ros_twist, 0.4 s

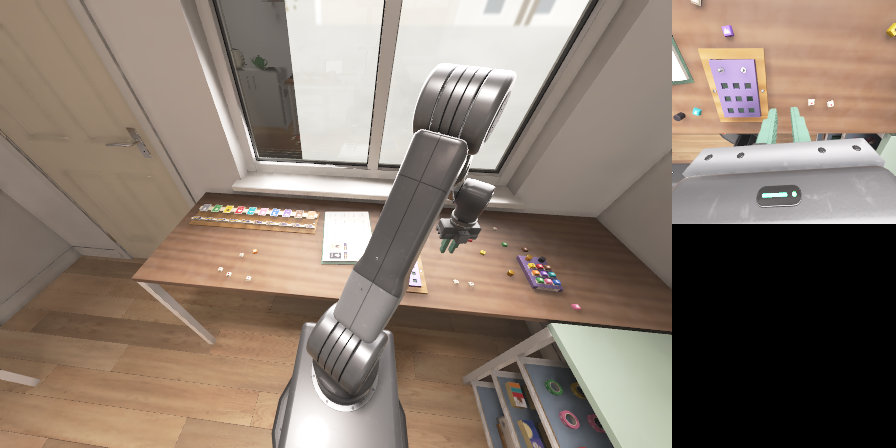R 433 -323 145, -1 0 -100, 8 -100 0, 19. Base. Camera -86 6 739, 71 7 -70, 10 -100 0

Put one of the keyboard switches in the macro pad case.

twist: {linear: {x: 0.024, y: 0.011, z: -0.009}, angular: {x: 0.00, y: 0.00, z: 0.00}}
gripper: {position: 0.019}
cmd_vel: {linear: {x: 0.000, y: 0.000}, angular: {z: 0.000}}
